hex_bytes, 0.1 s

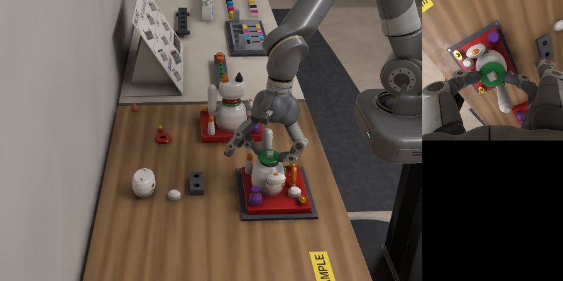R 142 785 1142, -8 99 -10, -89 -3 46, 46, tips 0 -36 159, 30 96 176, 0 33 160, -30 96 176. Base. Camera 904, 0 54 84, 100 0 0

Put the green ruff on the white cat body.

7FA7FB81B800800800CB1800800800800800800800800800800800800800800800
